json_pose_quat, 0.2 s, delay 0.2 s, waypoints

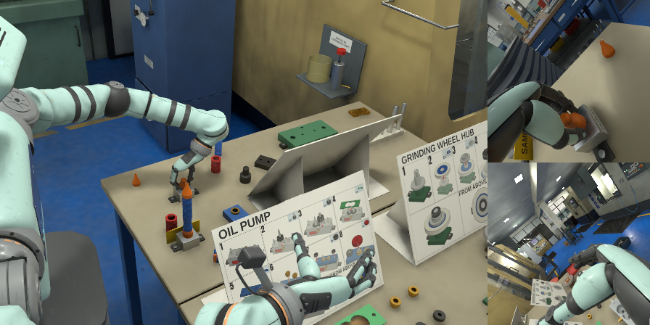R 455 -357 1327, 58 81 -7, 81 -59 -7, 81, tips 13 -10 103, 18 89 104, 3 90 105. L 445 343 908, 0 -1 -100, 97 24 -1, 20, tips 13 -22 104, 20 -54 105, 5 -55 105. Base. Camera 148 -716 1788, 34 74 -59, 92 -38 6
{"right": {"position": [0.455, -0.357, 1.327], "rotation": [0.332, -0.661, -0.311, -0.597], "gripper": 0.081, "thumb": [0.013, -0.010, 0.103], "index": [0.018, 0.089, 0.104], "middle": [0.003, 0.090, 0.105]}, "left": {"position": [0.445, 0.343, 0.908], "rotation": [0.003, 0.616, 0.788, -0.006], "gripper": 0.020, "thumb": [0.013, -0.022, 0.104], "index": [0.020, -0.054, 0.105], "middle": [0.005, -0.055, 0.105]}, "base": [0.000, 0.000, 0.000]}

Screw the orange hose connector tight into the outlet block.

{"right": {"position": [0.454, -0.357, 1.327], "rotation": [0.331, -0.661, -0.311, -0.597]}, "left": {"position": [0.446, 0.343, 0.908], "rotation": [-0.001, 0.890, 0.456, -0.004], "gripper": 0.005, "thumb": [0.013, -0.037, 0.100], "index": [0.019, -0.048, 0.103], "middle": [0.005, -0.050, 0.103]}}
